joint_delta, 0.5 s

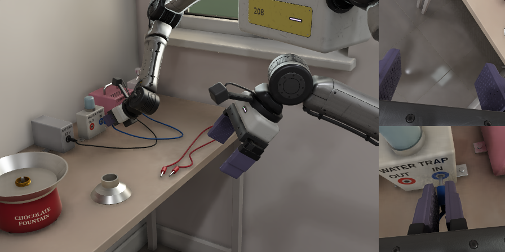R joints -12 66 -46 102 -13 -80 -44, 260 -573 58, 31 -78 -54, -93 -37 0, 12. L joints 23 50 -22 124 -120 77 19, 479 257 333, 46 -40 -79, -46 -87 18, 94. Torso joints 468. Base. Camera 1053 905 769, -55 -73 -41, -79 61 -2

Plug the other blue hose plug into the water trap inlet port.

R512516510456492531501488 B500500500
